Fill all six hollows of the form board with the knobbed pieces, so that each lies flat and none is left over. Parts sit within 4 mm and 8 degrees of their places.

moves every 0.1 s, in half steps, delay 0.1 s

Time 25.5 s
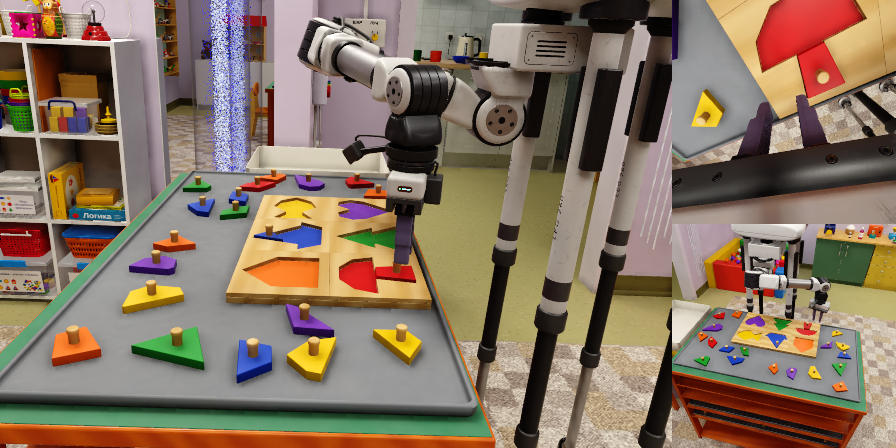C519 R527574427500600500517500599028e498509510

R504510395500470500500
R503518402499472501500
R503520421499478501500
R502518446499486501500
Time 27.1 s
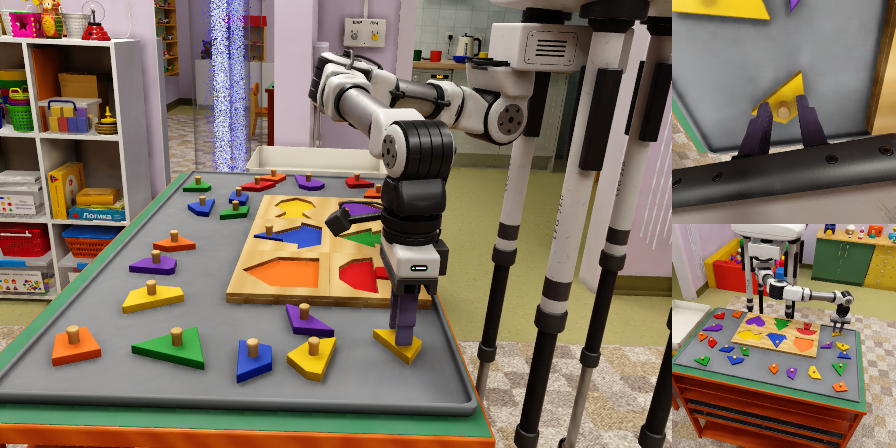C519 R523587401500600500492500600028e503521488

R500500500500500500472
hold
hold
hold
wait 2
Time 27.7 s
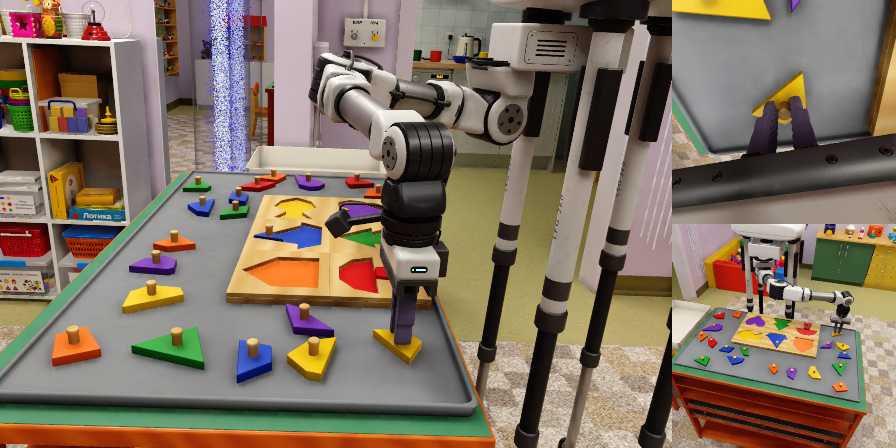C519 R523587400499600500492500600013e503521488

hold
hold
R497476508500496500500
R492454521500490500500
R481448550500484500500
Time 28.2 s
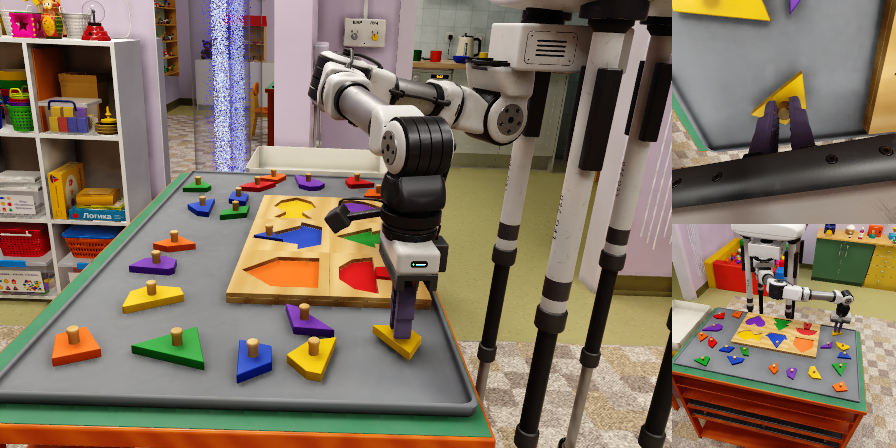C519 R522582402499600500489500599013e502519490

R470462579500480500500
R462474598500478500500
R461484602501476499500
R460490605501474499500e475502605
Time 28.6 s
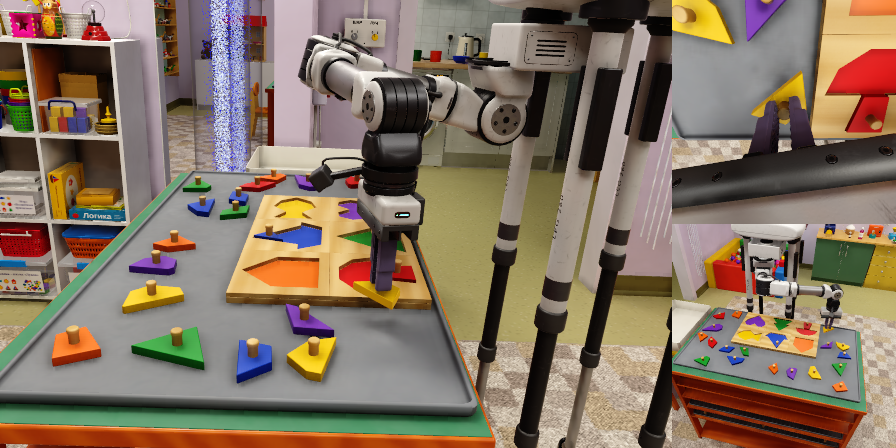C519 R516576421499600499473500596013e496514509

R460494605501472499500
R460496605501472499500
R460496605501472499500
R460498605500470500500
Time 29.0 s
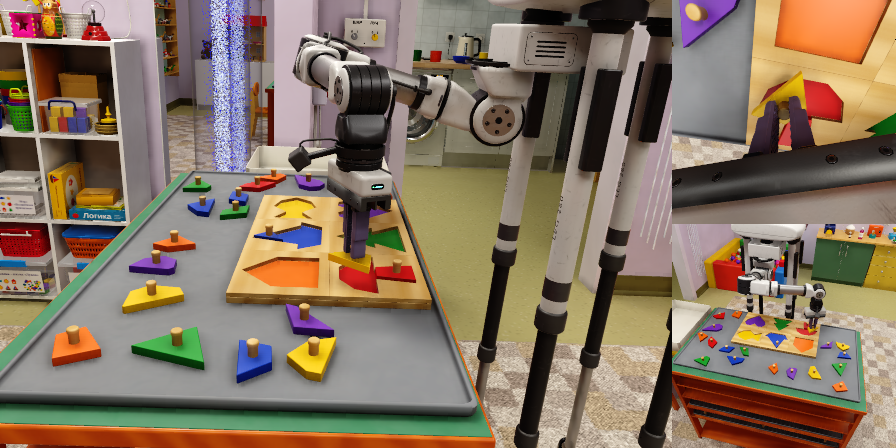C519 R507575443499600500454500589013e494515533

R460498605500470500500
R460500605501472499500
R460500605501472499500
R460500605501470501500
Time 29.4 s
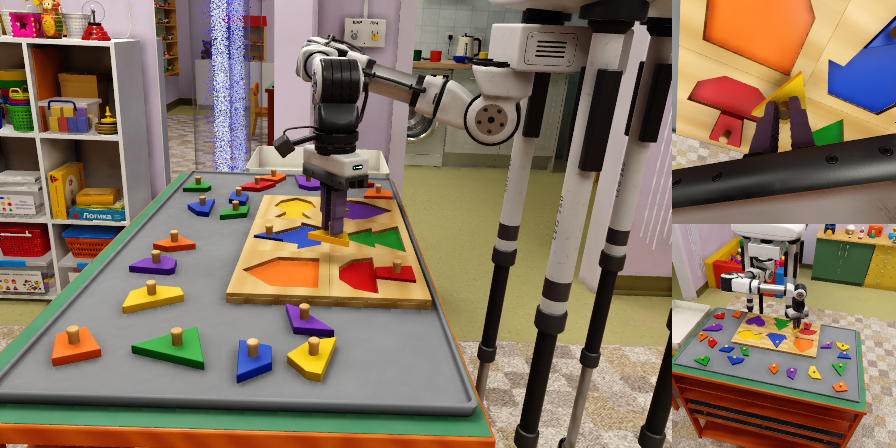C519 R499575465500600500436500577013e497517556

R460500605501470501500e533522603
R460502605500472500500
R460504605501474499500
R459504603501474499500
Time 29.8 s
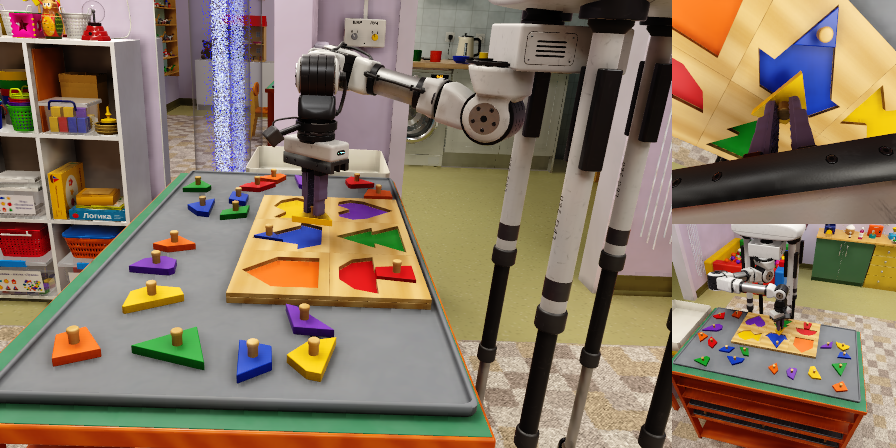C519 R491576488500600500422500563013e505522577

R461506602500474500500
R462512598500476500500
R467516588501480501500
R478522559501486501500
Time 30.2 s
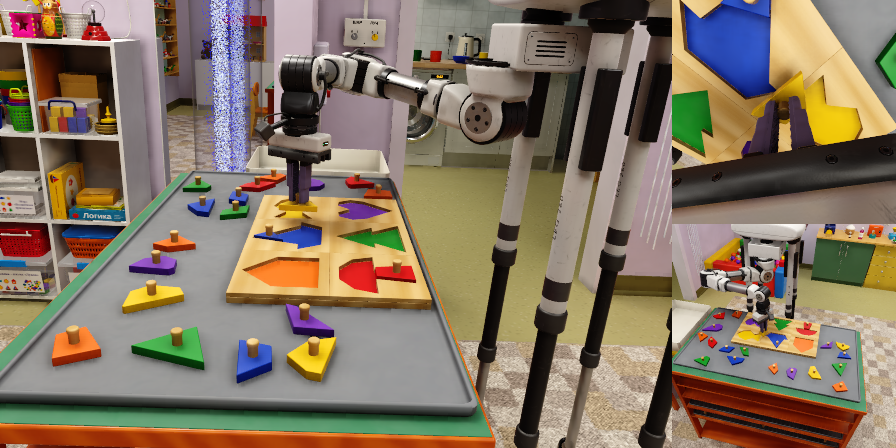C519 R484578508500600500413500548013e516526592

R489526529
R495520510
hold
hold
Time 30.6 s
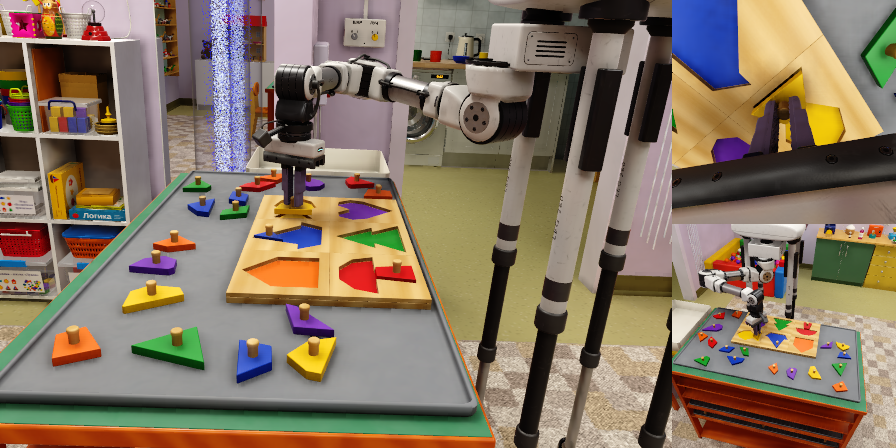C519 R482582512499600501411499546013e518528595

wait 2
R500502500
R500506500
R500508500
R500508500
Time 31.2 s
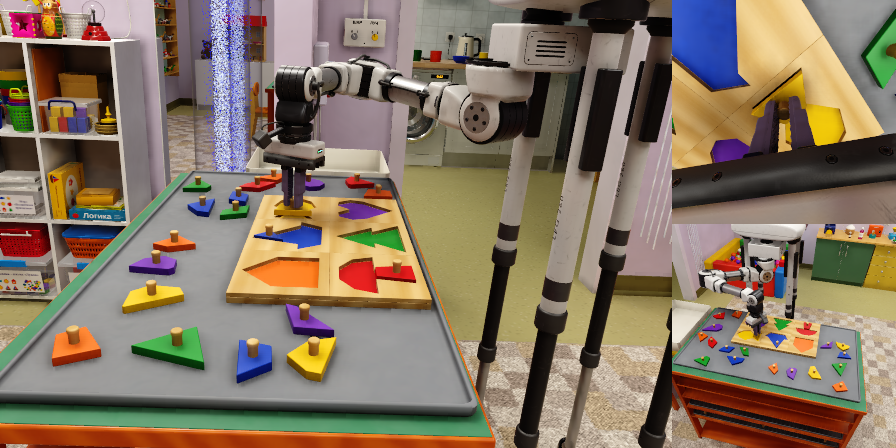C519 R482583512499600501411499546013e518529595

R500510500
R500510500
R500510500
hold
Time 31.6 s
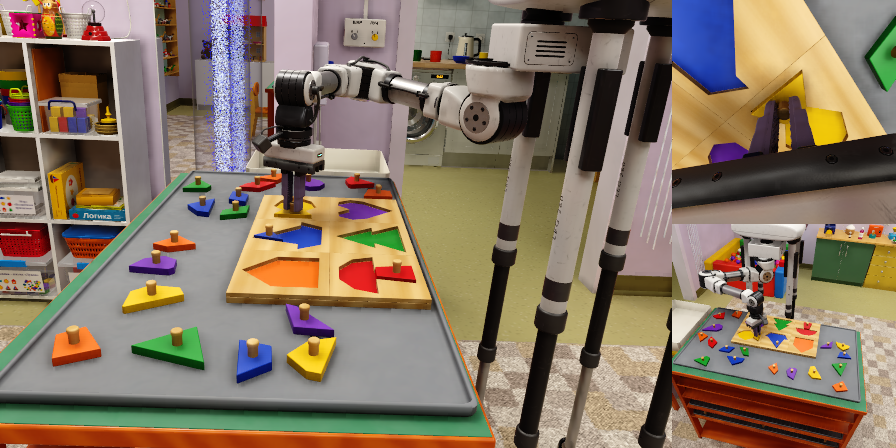C519 R482585512499600501411499546013e518529595

hold
R499500499
hold
R500500500500500500515
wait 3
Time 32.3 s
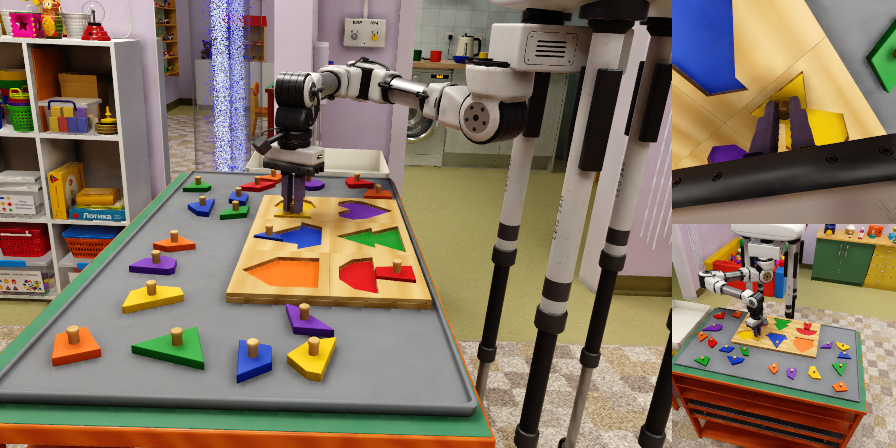C519 R482585512499600501411499546013e518530595

hold
hold
R500496500
R497474503500502500500
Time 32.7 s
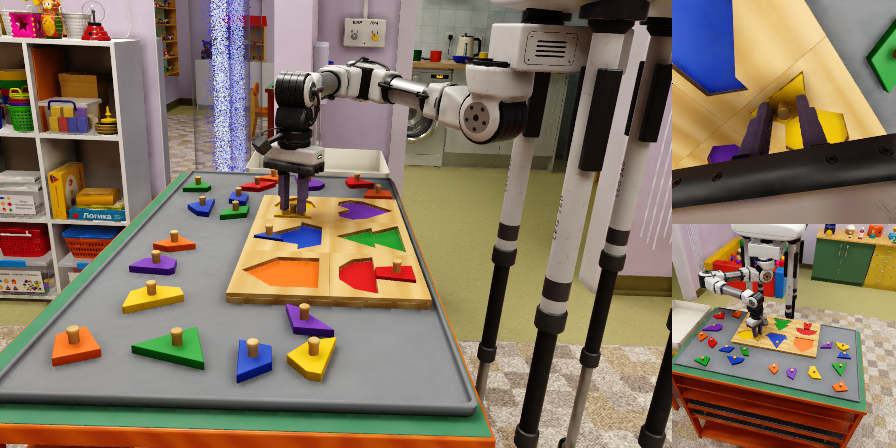C519 R482585512499600501411499546028e518529595

R493452510500508500500
R476448530500514500500
R454460553500520500500e520492519
R438478571500526500500e525502524
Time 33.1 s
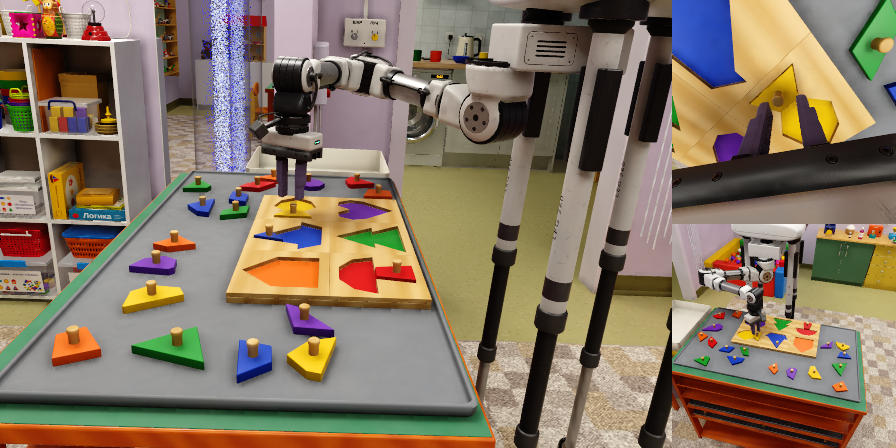C519 R480577515499600501414499550028e520526596

R432492579500530500500
R430500584501530499500
R430506584501530499500
R435514579500526500500
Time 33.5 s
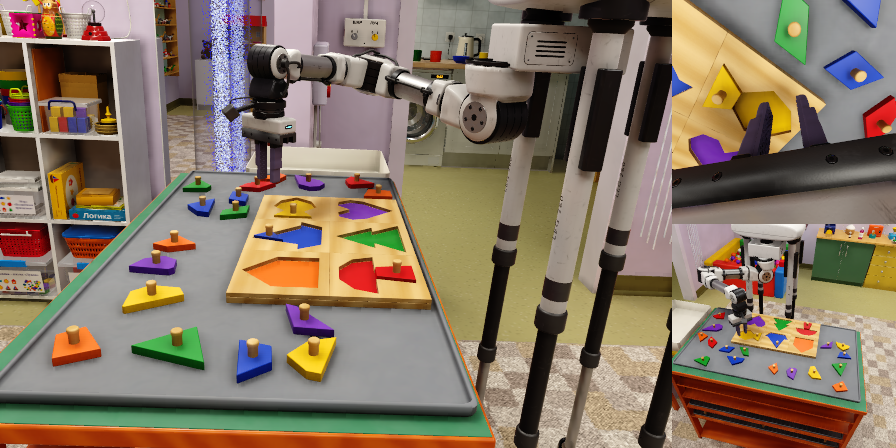C519 R465574533500600501428500569028e525526600

R442518570501522501500
R457518551501516501500
R473516530501510501500
R488510514
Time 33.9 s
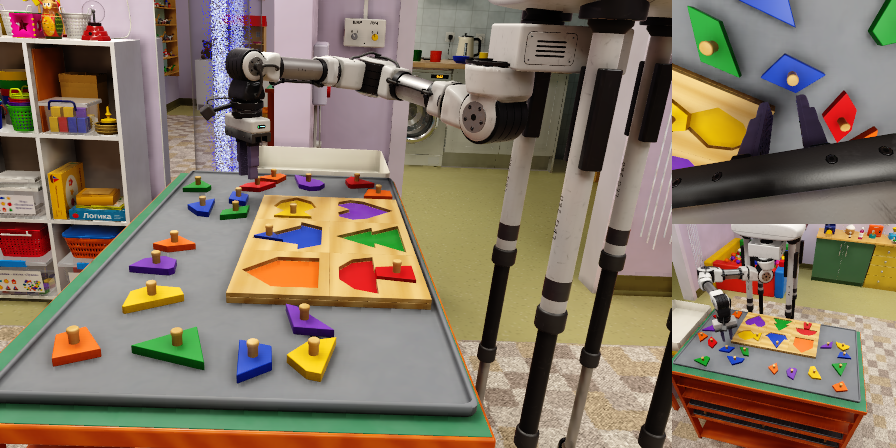C519 R454577546500600501438500579028e525528601

hold
hold
hold
hold
R488516490
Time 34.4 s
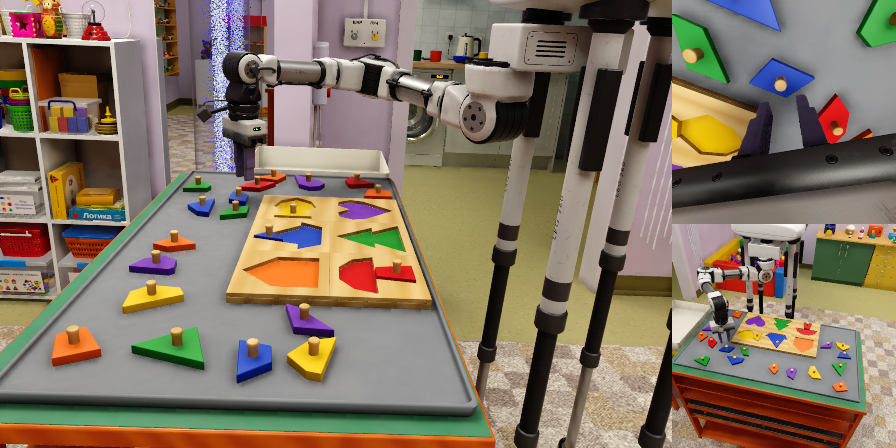C519 R453578547500600501439499579028e525528601

R477534481
R479544484
R492540494
R499524499
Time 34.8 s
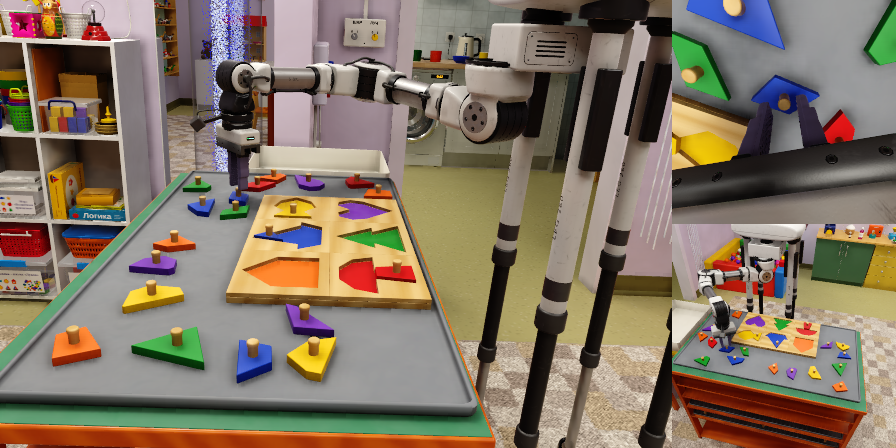C519 R450585545500600501439499579028e522532598

hold
hold
R501500501500500500472
hold
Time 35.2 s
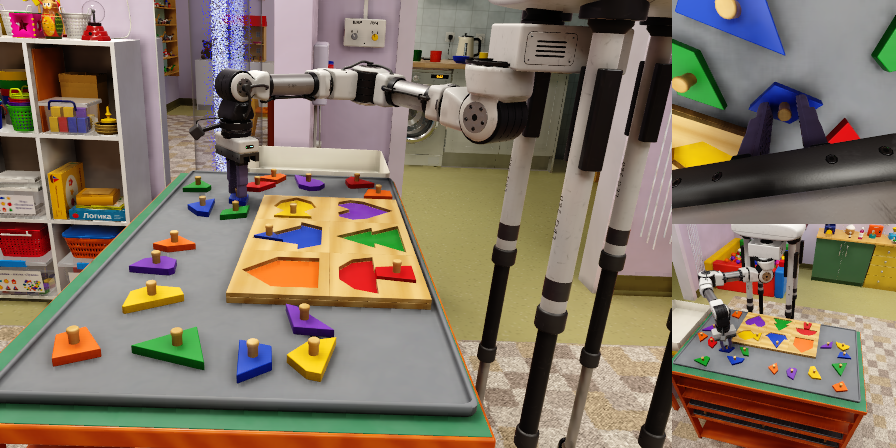C519 R450587545500600501439499579028e522532599

R500500500
hold
hold
hold
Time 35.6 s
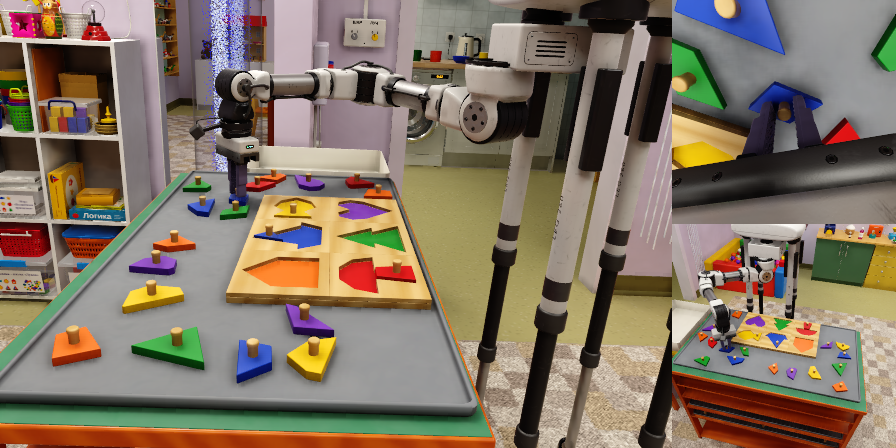C519 R450587545500600501439499579014e522532599

hold
hold
R504474496
R510450488
R528444466
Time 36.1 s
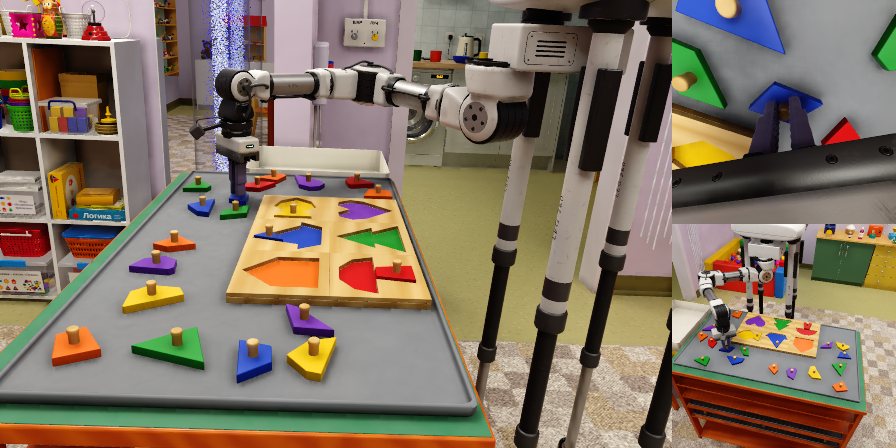C519 R450584544500600501439499579012e522530598

R548458442500502500500
R561472425
R566482418
R569492415499502499500
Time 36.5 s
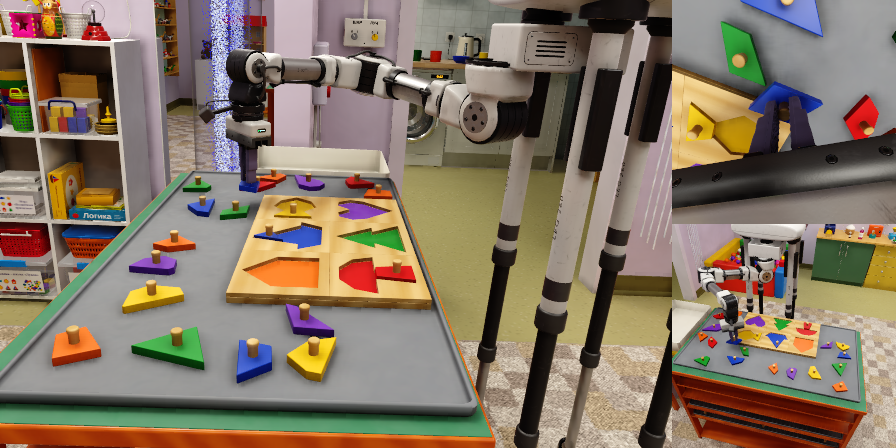C519 R459576534499600501440499580012e522526598

R569496415e480500481
R570498416
R568500418500502500500
R569502415
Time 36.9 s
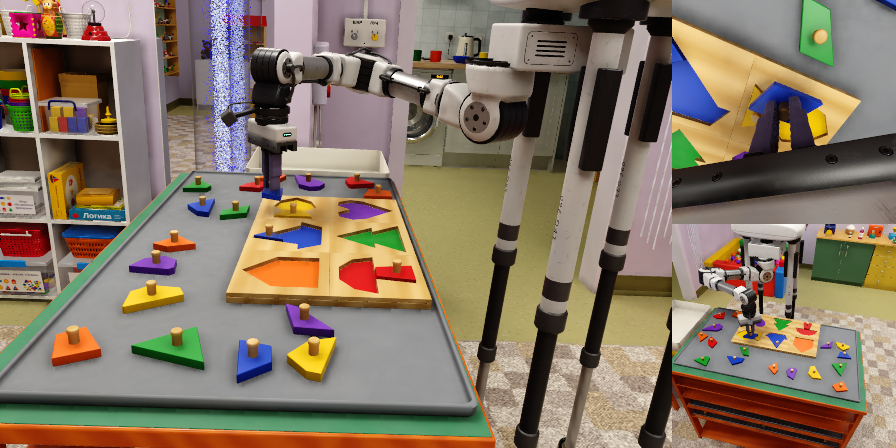C519 R475575514499600501441499580012e516524592

R567506416
R564512422499502499500
R555520433
R536526456
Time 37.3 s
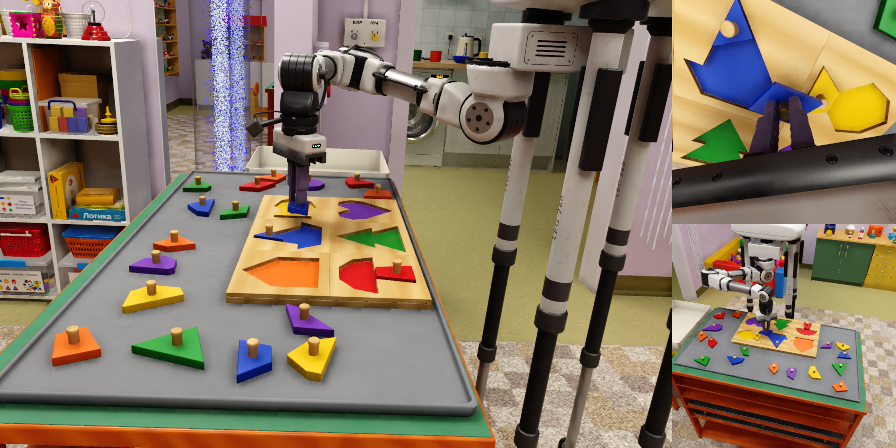C519 R488577496499600501442499581012e509522583

R516528479
R504518496
hold
R500502500
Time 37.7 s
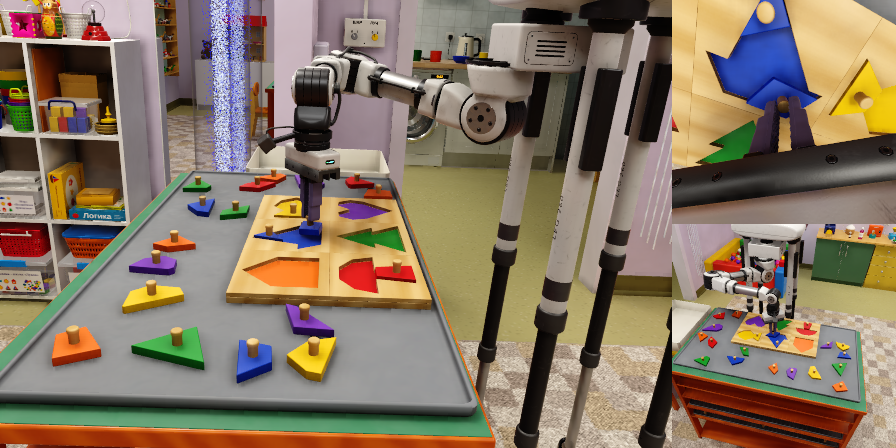C519 R491581492499600501442499581013e508524581

hold
R500502500500500500515
hold
hold
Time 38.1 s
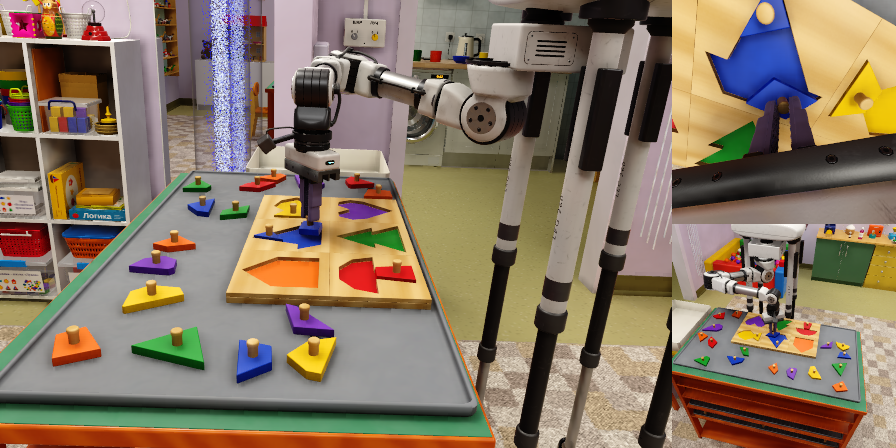C519 R491581492499600501442499581013e507524581

hold
R500500500
hold
hold
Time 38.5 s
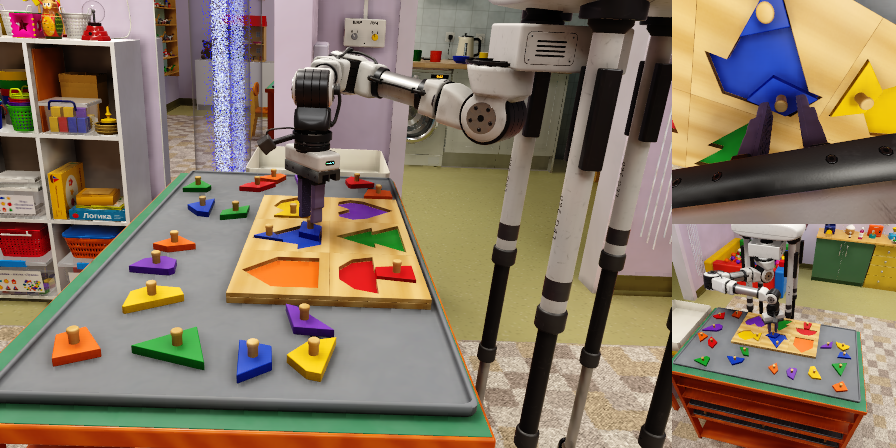C519 R491582492499600501442499581028e507524581

hold
R499506496
R499514493
R500518494
R500514497
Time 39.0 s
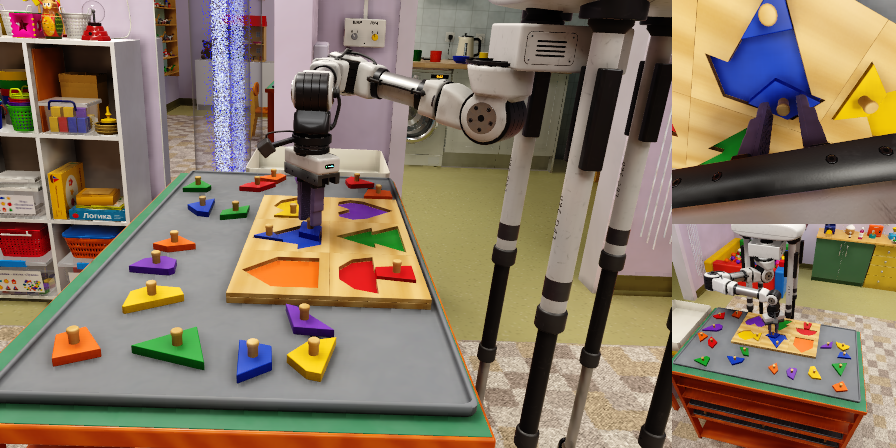C519 R491584491499600501442499581028e507525580

R500508500
hold
hold
R500500500500500500472
hold
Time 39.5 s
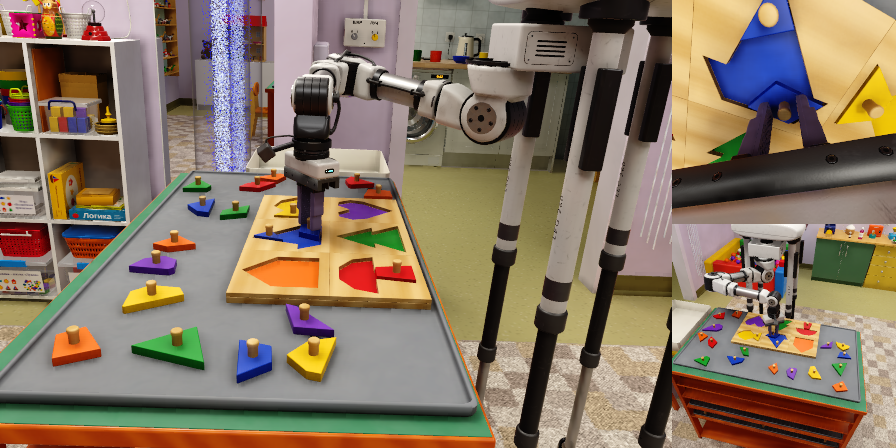C519 R491585491499600501442499581028e507525580

hold
hold
hold
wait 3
R500498503500496500500
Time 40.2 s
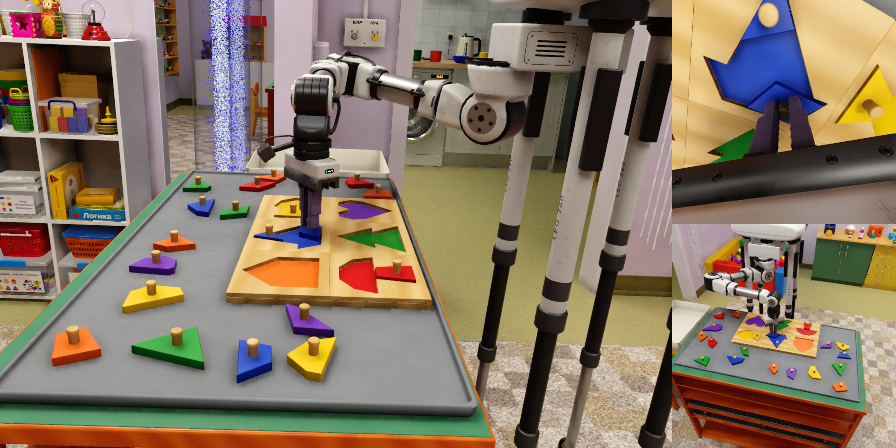C519 R491585491499600501442499581013e507525580

R500496503500494500500
R501496504500492500500
R501500504500492500500
R501504504500492500500
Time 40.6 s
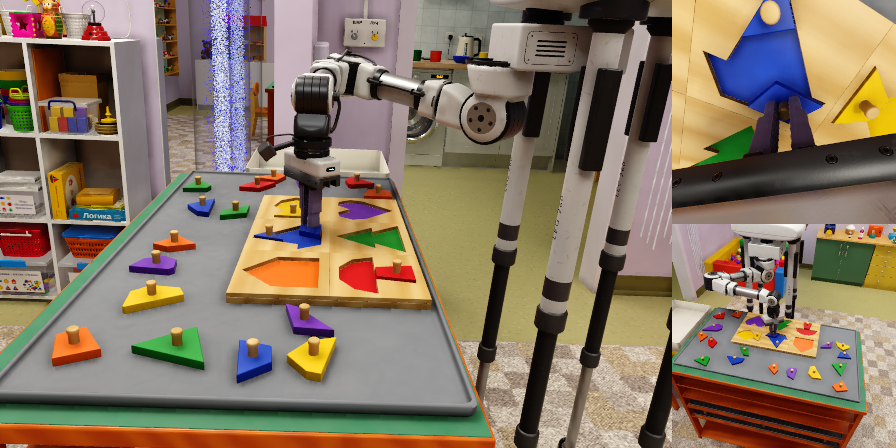C519 R491584492499600501438499578013e507525581

R501506504500494500500
R500504503500496500500
hold
hold
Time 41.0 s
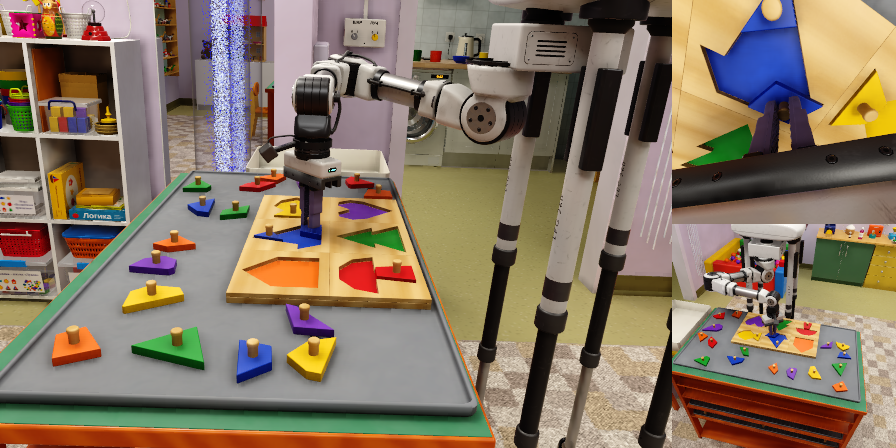C519 R491585492499600500435499576013e507526581

R500502500500500500515
hold
hold
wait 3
R500494500
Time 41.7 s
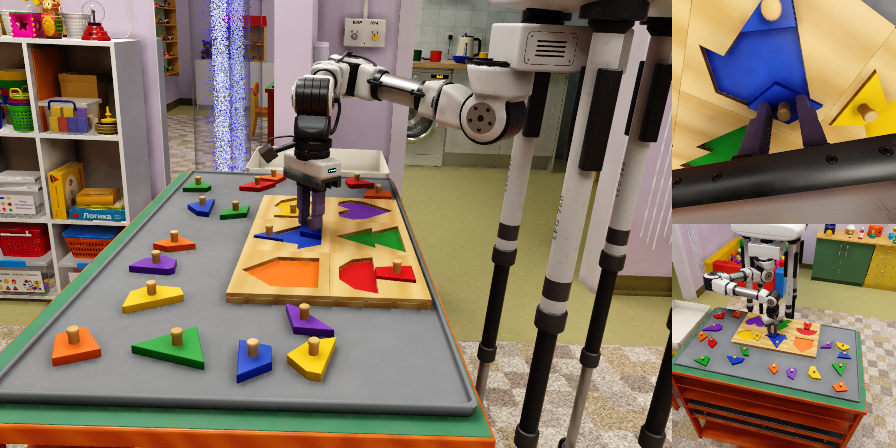C519 R491585493499600500435499576028e507526581

R498474507
R494452517
R480450546500502500500
R467462577e544498557
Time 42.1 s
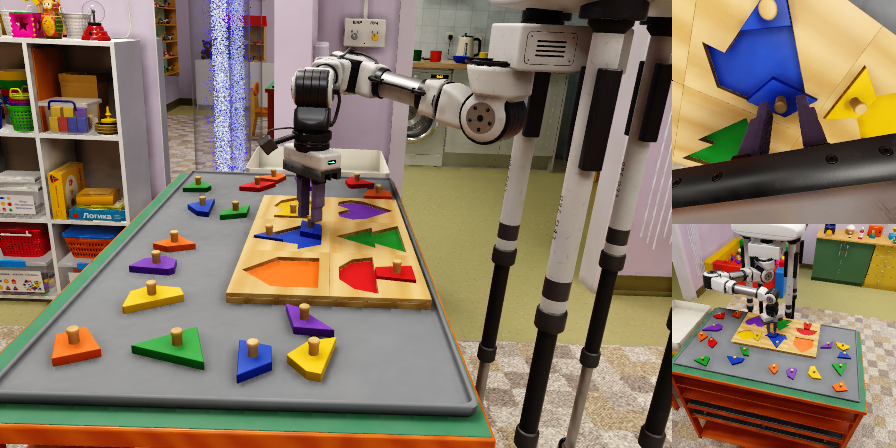C519 R490579495499600500435499576028e511522585

R461478599
R459488603500502500500
R458494604
R456496606
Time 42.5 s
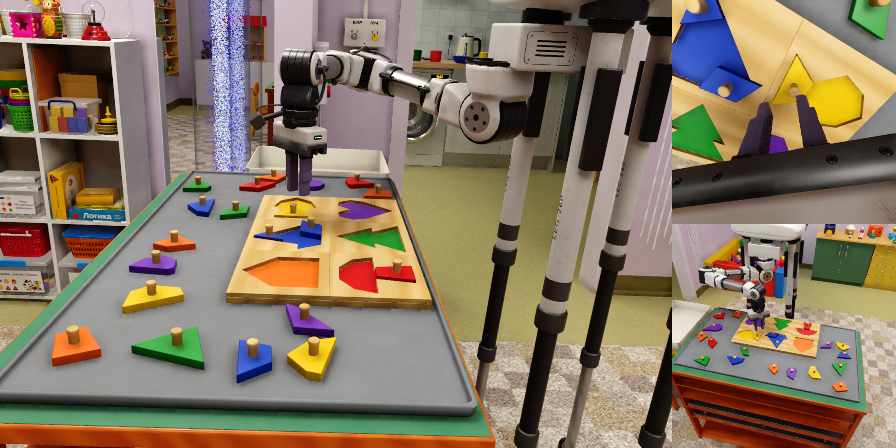C519 R483574515499600500437500577028e523524598

R457500607500502500500
R456502606500504500500
R456504606
R456504606503502500500
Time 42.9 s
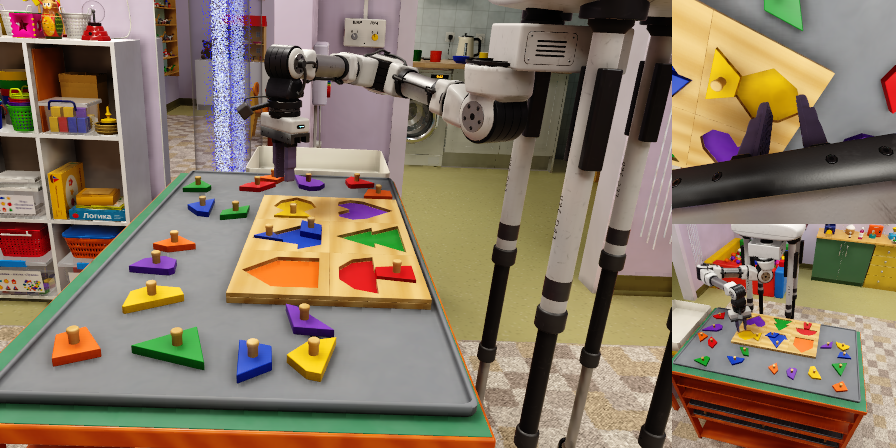C519 R474574538500600500438500578028e534526607

R457506607503502500500
R458510604e526514517
R461514599500502500500e521520514
R464516588
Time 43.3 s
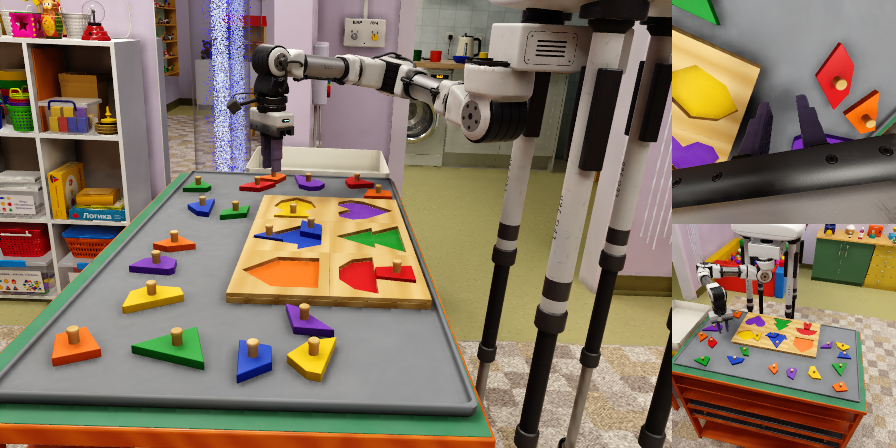C519 R465576560500600501439500579028e540529610

R473514563501502501500
R483510538
R494506517
hold
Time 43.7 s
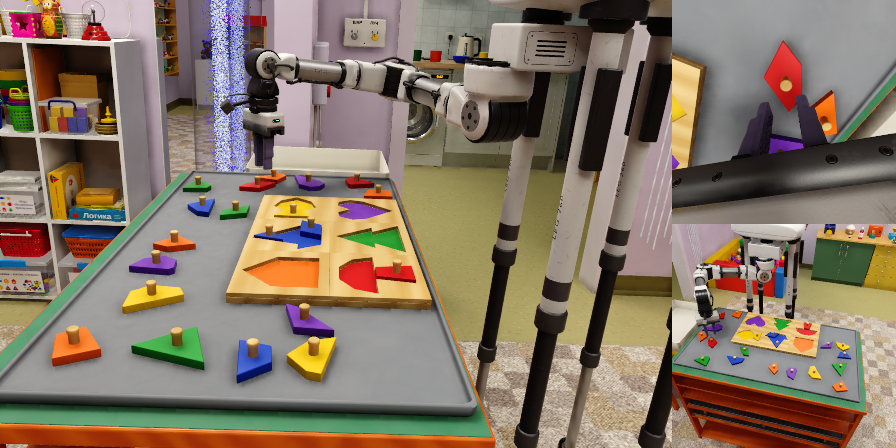C519 R461578572500600501440500580028e541531611

R500500500
hold
R497502497
R488516490
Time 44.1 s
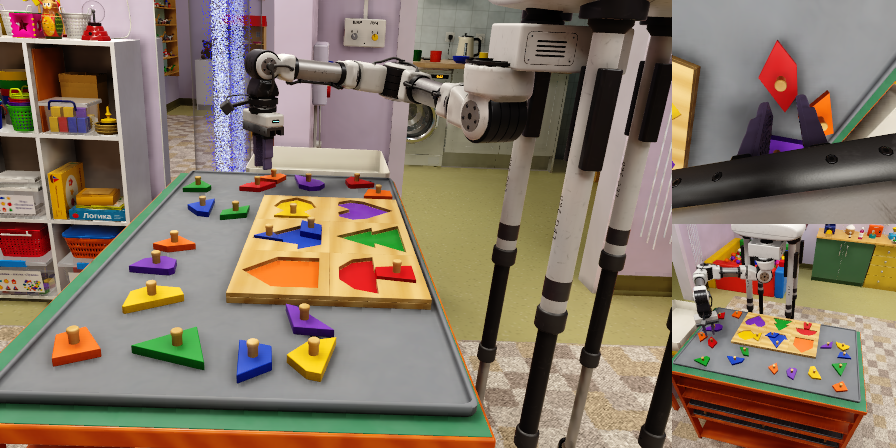C519 R461578572500600501440499580028e541531611

R478534482
R481542485
R492540494
R499522499
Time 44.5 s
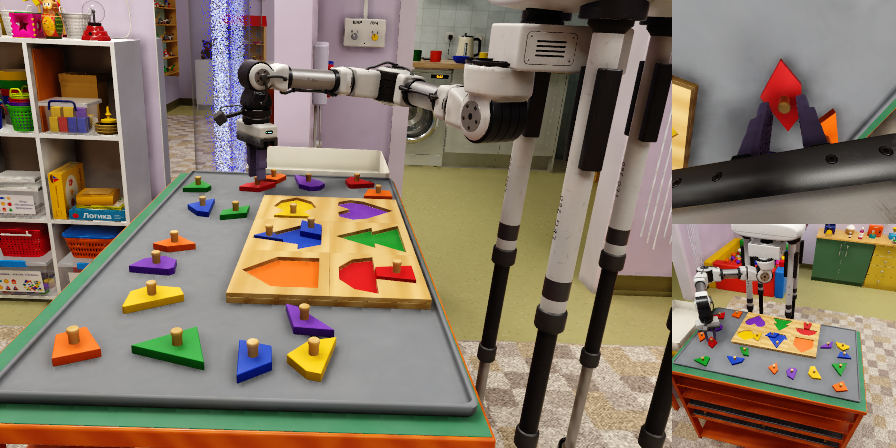C519 R457586570500600501440499580028e538534610

R499508499
hold
R500500500500500500472
hold
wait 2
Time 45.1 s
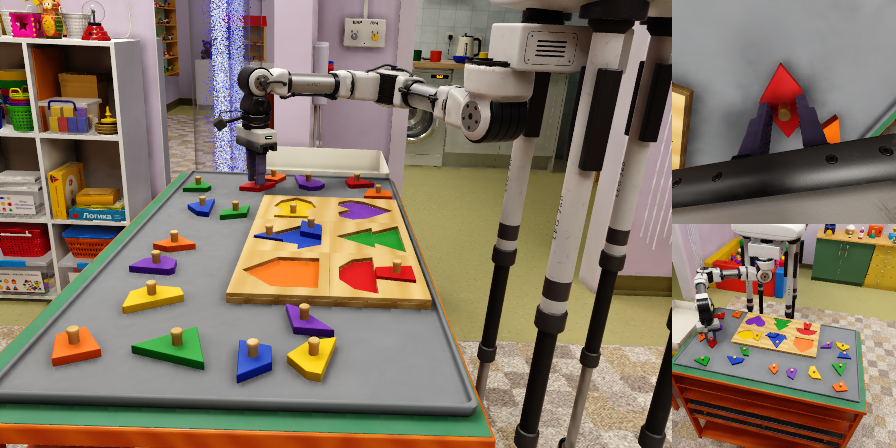C519 R457587570500600501440499580027e538534610

hold
hold
hold
hold
R503476494500496500500
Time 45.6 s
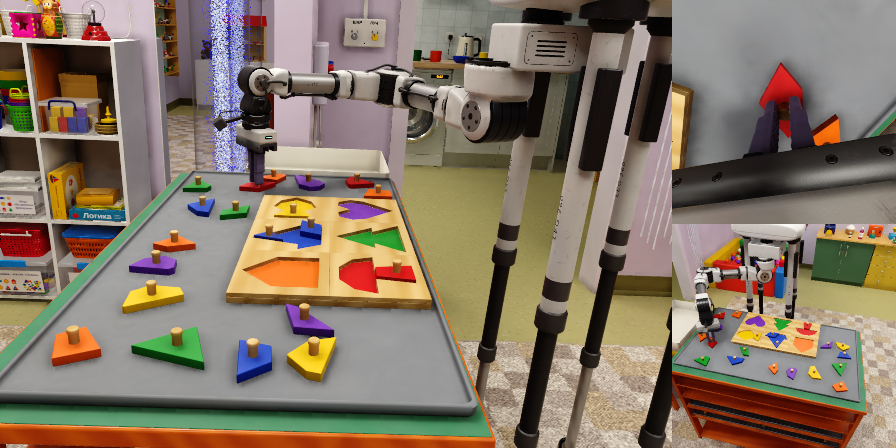C519 R457587570500600501440499580013e538534610

R508452482500488500500
R522446453500480500500
R534458422500472500500
R542472404500468500500
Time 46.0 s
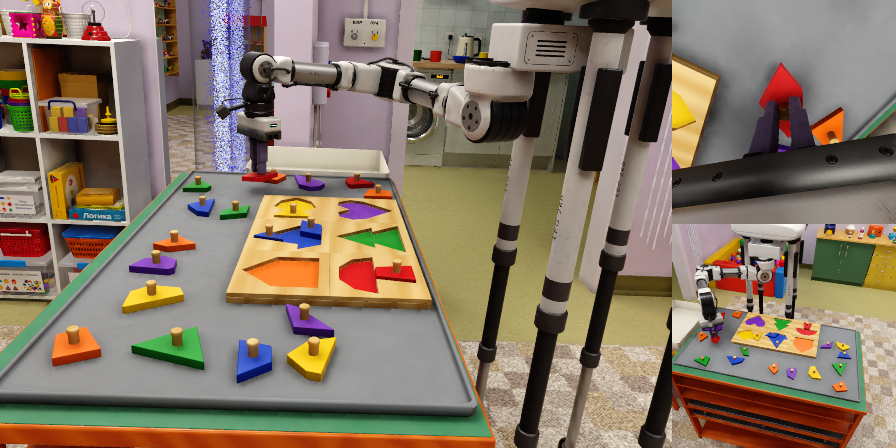C519 R460579563500600501432499573013e537531609

R544482400499466499500
R545488398499464499500
R545492396499462499500
R545494396500462500500e457500469
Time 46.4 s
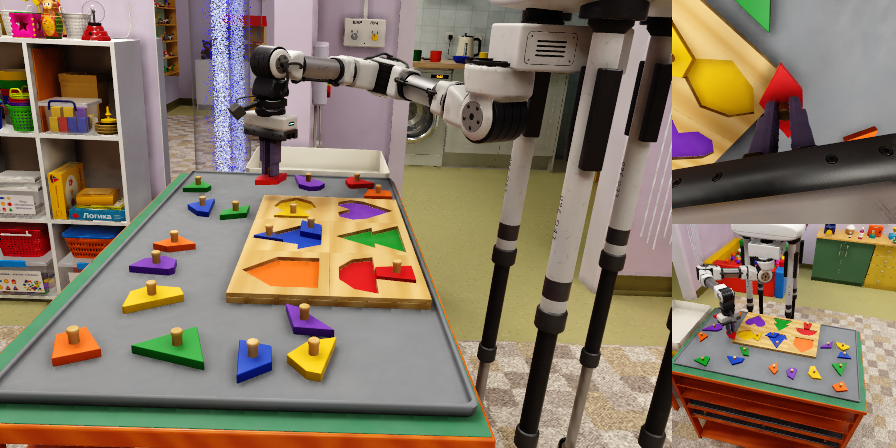C519 R469575542499600501415499553013e533528606

R544496397500460500500e453502464
R545496398499460499500
R545496398499460499500
R544498400500462500500
